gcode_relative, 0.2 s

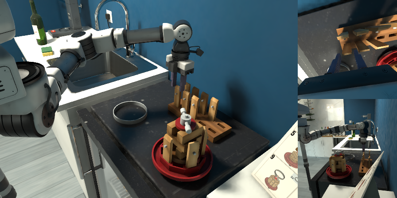R 790 3 125, 0 0 -100, -12 -99 0, 40. Base. Camera 175 -510 568, 56 63 -54, 75 -67 0

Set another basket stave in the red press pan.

G91 G1 X0.1 Y0.3 Z-9.0
